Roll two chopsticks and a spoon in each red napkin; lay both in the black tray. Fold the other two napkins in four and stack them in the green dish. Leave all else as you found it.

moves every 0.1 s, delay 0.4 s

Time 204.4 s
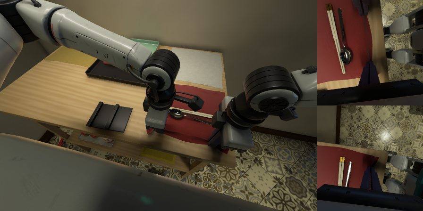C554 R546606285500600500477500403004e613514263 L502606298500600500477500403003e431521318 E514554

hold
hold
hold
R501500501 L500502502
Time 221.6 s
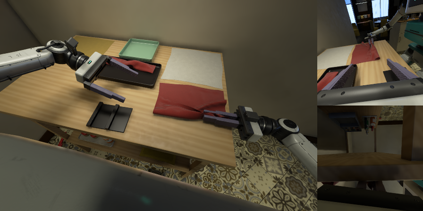C554 R543601312403504524476477406016e616584222 L474587335589541479476500403128e377544286 E514554

R501498502484501502500
R501498502484501502500
R501498502484501502500
R500499502484501502500
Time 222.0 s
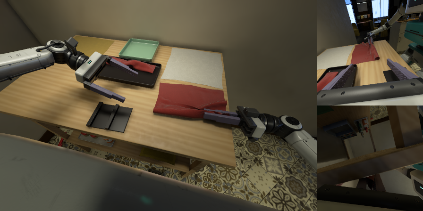C554 R543600312403507523477453415016e618582224 L474587335589541479476500403128e377544286 E514554

R501499502484501502500
R501499502484502503500e505492503
R501499502484502503500
R500499502484501503500
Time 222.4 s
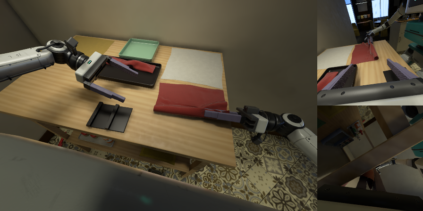C554 R544599313403509523477433429016e620579225 L474587335589541479476500403128e377544286 E514554

R500500502484501504500
R500500502484502504500
R501500502484502503500e498503500
R501501502485502504500
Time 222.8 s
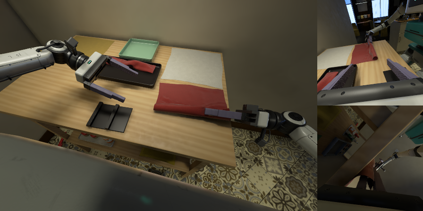C554 R544599314403510523479417449016e621577226 L474587335589541479476500403128e377544286 E514554

R501502502485501505500
R501502502484501505500
R500500502484501505500e496504502
R500500502484502505500
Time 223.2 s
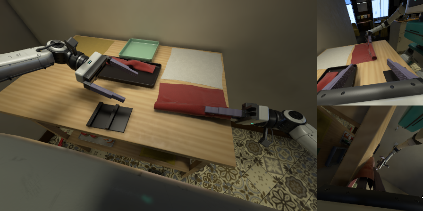C554 R544599315403511523482406470016e621577227 L474587335589541479476500403128e377544286 E514554

R500500502484502506500
R501500503484501506500
R500499503485501505500e498503503
R500498502485502504500
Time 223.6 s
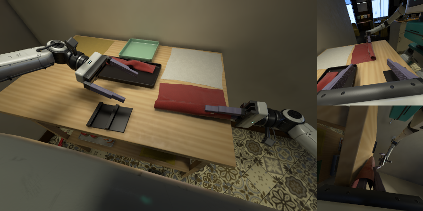C554 R544600316403511523488401494016e620578227 L474588335589541479476500403128e377544286 E514554

R500498502484502504500
R501498502484502505500
R501499502484502506500
R501499502485502506500
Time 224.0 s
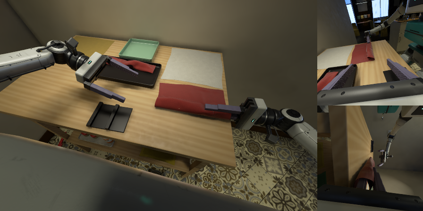C554 R544600317403511523493401516016e620578229 L474587335589541479476500403128e377544286 E514554

R500499502485502506500e496506500
R500500502484502505500
R501500502484502505500e497504500
R501500503484502505500
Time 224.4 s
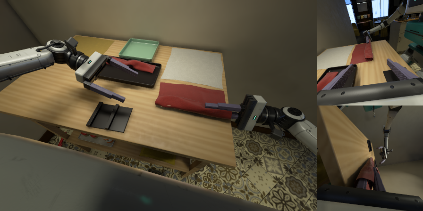C554 R545599318403511522499409542016e621576230 L474587335589541479476500403128e377544286 E514554

R500501502484502505500
R500500502485502505500
R501501502485502506500e495506499
R501501503485503506500
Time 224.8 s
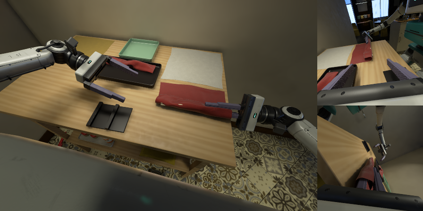C554 R545599319403510522506422563016e620578230 L474587335589541479476500403128e377544286 E514554

R500502503484503506500e495507500
R500502502485502506500
R501502502485502507500e496506501
R501502503485503507500
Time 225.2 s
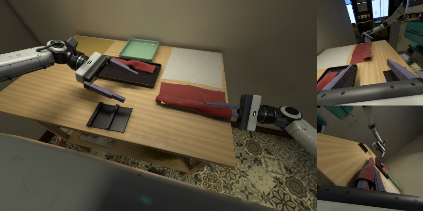C554 R545600319403509522512438577016e619578231 L474588335589541479476500403128e377544286 E514554

R501502503484502506500e495506501
R501502503484502506500
R500503502485502506500e495506501
R500503502485502507500e494508501
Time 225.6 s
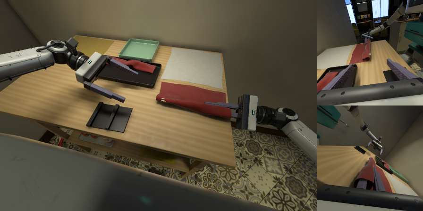C554 R545600320403506523518459589016e617580232 L474587335589541479476500403128e377544286 E514554

R501501503485502507500e493509501
R501500503486502506500
R501500502491502503500
hold
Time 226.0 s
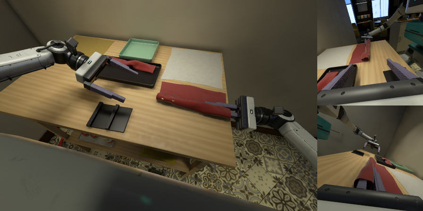C554 R546602321403502523522486596016e614583233 L474587335589541479476500403128e377544286 E514554

hold
hold
R500500500499502501500
hold
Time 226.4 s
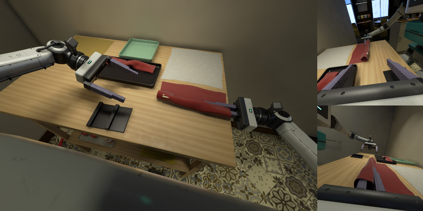C554 R546602322403500523523500597016e613584233 L474587335589541479476500403128e377544286 E514554

R500500501500502500500
hold
hold
hold
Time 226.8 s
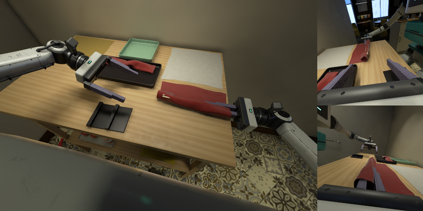C554 R546602322403500523523501597016e613584233 L474587335589541479476500403128e377544286 E514554

hold
hold
hold
hold
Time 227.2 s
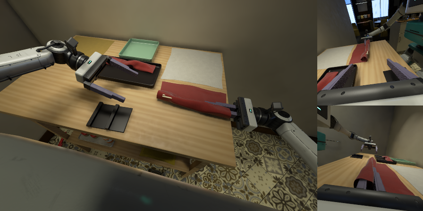C554 R546602322403500523523500597016e613584233 L474587335589541479476500403128e377544286 E514554

hold
hold
hold
hold
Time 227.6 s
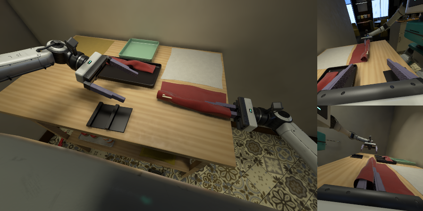C554 R546602322403500523523500597016e613584233 L474587335589541479476500403128e377544286 E514554

hold
hold
hold
hold
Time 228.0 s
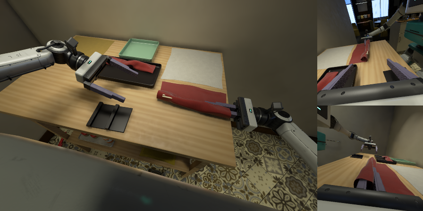C554 R546602322403500523523500597016e613584233 L474587335589541479476500403128e377544286 E514554

hold
hold
hold
hold
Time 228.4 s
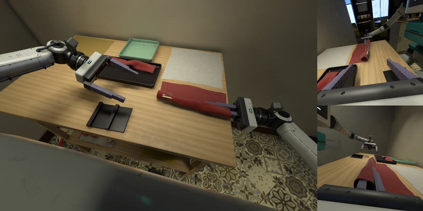C554 R546602322403500523523500597016e613584233 L474587335589541479476500403128e377544286 E514554

hold
hold
hold
hold
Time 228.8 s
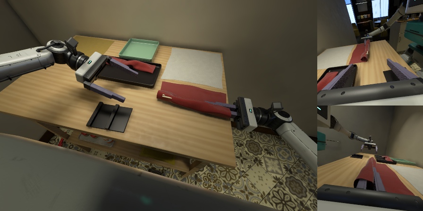C554 R546602322403500523523500597016e613584233 L474587335589541479476500403128e377544286 E514554

hold
hold
hold
hold
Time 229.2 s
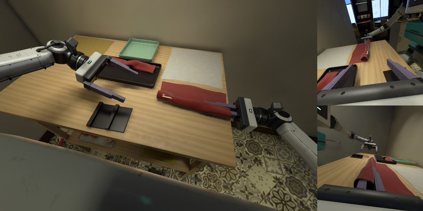C554 R546602322403500523523500597016e613584233 L474587335589541479476500403128e377544286 E514554

hold
hold
hold
hold
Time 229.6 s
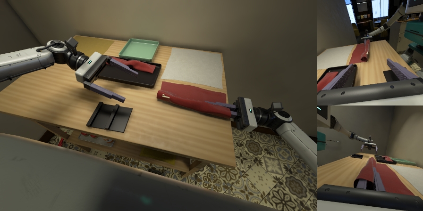C554 R546602322403500523523500597016e613584233 L474587335589541479476500403128e377544286 E514554

hold
hold
hold
hold
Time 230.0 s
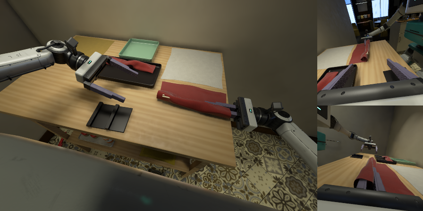C554 R546602322403500523523500597016e613584233 L474587335589541479476500403128e377544286 E514554

hold
hold
hold
hold
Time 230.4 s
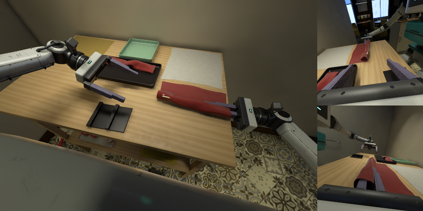C554 R546602322403500523523500597016e613584233 L474587335589541479476500403128e377544286 E514554

hold
hold
hold
hold
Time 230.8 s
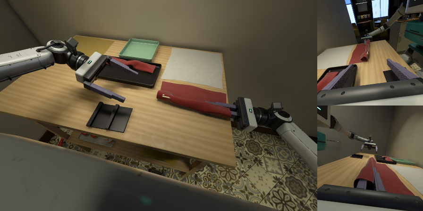C554 R546602322403500523523500597016e613584233 L474587335589541479476500403128e377544286 E514554

hold
hold
hold
hold
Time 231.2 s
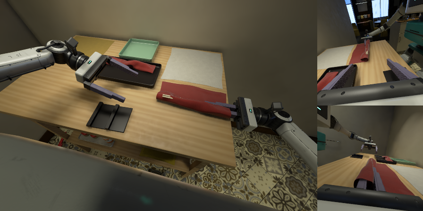C554 R546602322403500523523500597016e613584233 L474587335589541479476500403128e377544286 E514554

hold
hold
hold
hold
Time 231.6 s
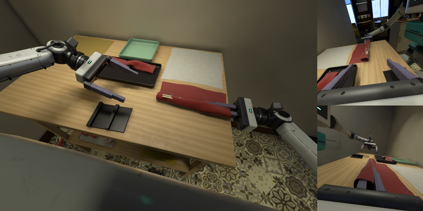C554 R546602322403500523523500597016e613584233 L474587335589541479476500403128e377544286 E514554

hold
hold
hold
hold
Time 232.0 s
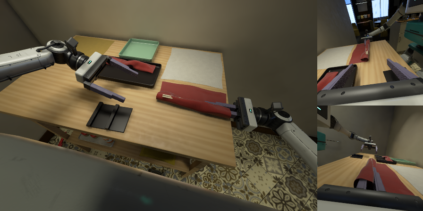C554 R546602322403500523523500597016e613584233 L474587335589541479476500403128e377544286 E514554

hold
hold
hold
hold
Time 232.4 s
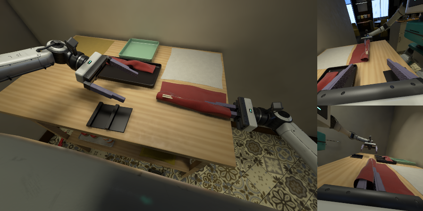C554 R546602322403500523523500597016e613584233 L474587335589541479476500403128e377544286 E514554

hold
hold
hold
hold
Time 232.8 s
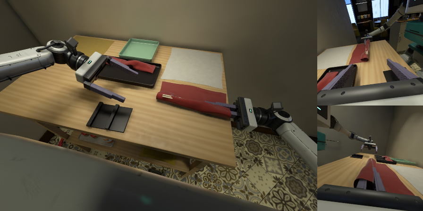C554 R546602322403500523523500597016e613584233 L474587335589541479476500403128e377544286 E514554

hold
hold
hold
hold
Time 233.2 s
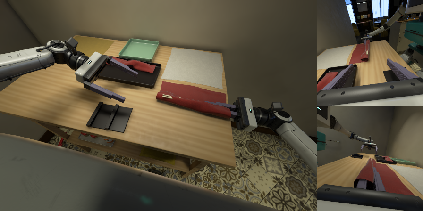C554 R546602322403500523523500597016e613584233 L474587335589541479476500403128e377544286 E514554

hold
hold
hold
hold
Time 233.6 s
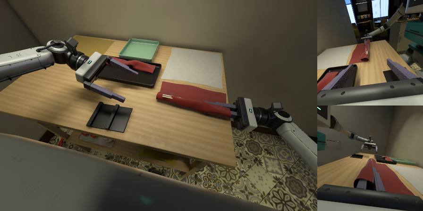C554 R546602322403500523523500597016e613584233 L474587335589541479476500403128e377544286 E514554

hold
hold
hold
hold
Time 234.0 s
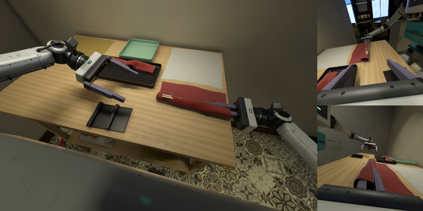C554 R546602322403500523523500597016e613584233 L474587335589541479476500403128e377544286 E514554

hold
hold
hold
hold
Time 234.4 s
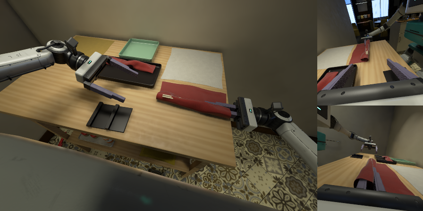C554 R546602322403500523523500597016e613584233 L474587335589541479476500403128e377544286 E514554

hold
hold
hold
hold
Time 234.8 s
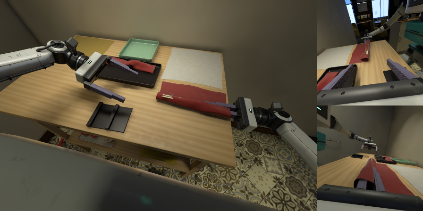C554 R546602322403500523523500597016e613584233 L474587335589541479476500403128e377544286 E514554

hold
hold
hold
hold
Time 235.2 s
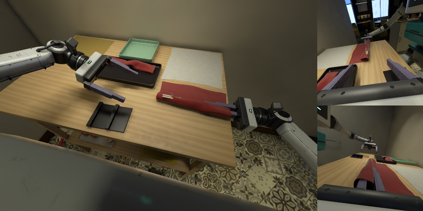C554 R546602322403500523523500597016e613584233 L474587335589541479476500403128e377544286 E514554

hold
hold
hold
hold
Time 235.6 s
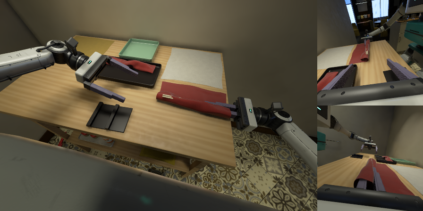C554 R546602322403500523523500597016e613584233 L474587335589541479476500403128e377544286 E514554

hold
hold
R501501501497502501500
R501501501493502502500
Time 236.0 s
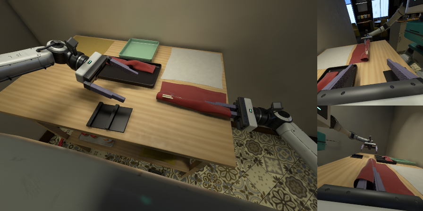C554 R546602322403500523523500597016e613584233 L474587335589541479476500403128e377544286 E514554

R500500502488502503500e498504501
R500500502485502504500
R500501502487502504500
R501501502491500502510
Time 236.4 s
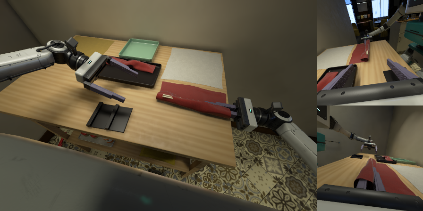C554 R546602322403500523523505597016e614584233 L474587335589541479476500403128e377544286 E514554

R501502502495500501503
R501502502498501501506 L500501500
R500502502
R500503502500502500504
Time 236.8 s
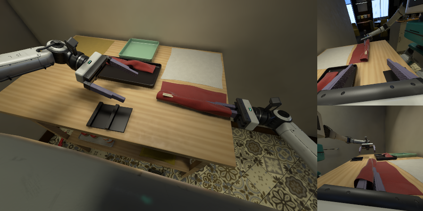C554 R546601323403500523522523595016e613584234 L474587335589541479476500403128e377544286 E514554

R500503501
R501503502499500500504
R501503502499500501500
R501503502500500501505
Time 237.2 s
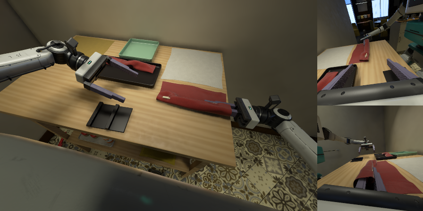C554 R546601323403500523523525594023e613584234 L474588335589541479476500403128e377544286 E514554

hold
R500504501
hold
hold
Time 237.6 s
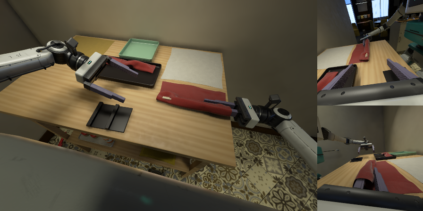C554 R546601324403500524523525594029e613584235 L474588335589541479476500403128e377544286 E514554

hold
R501504500506500499500
R501505500513499498500
R501504499516499497500
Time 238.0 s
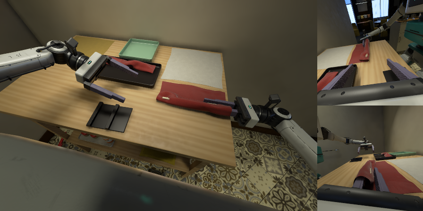C554 R546601325403500524523524594029e613584235 L474587335589541479476500403128e377544286 E514554

R501504499515500497500
R503502499509500498500
R506500498
R510500497
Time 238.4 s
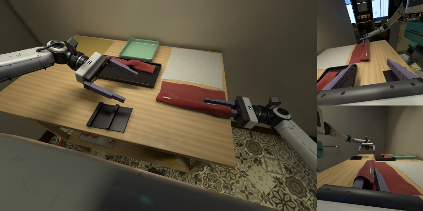C554 R547602324403500523523509597030e612585235 L474588335589541479476500403128e377544286 E514554

R513500496
R515500496
R516500496
R516500497
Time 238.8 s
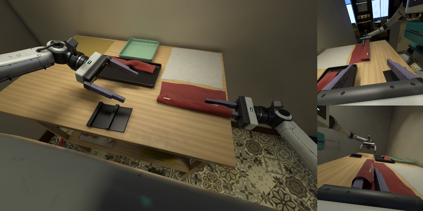C554 R549602324403500523523501597030e612586235 L474587335589541479476500403128e377544286 E514554

R516500497
R516501496
R515500496
R515500496
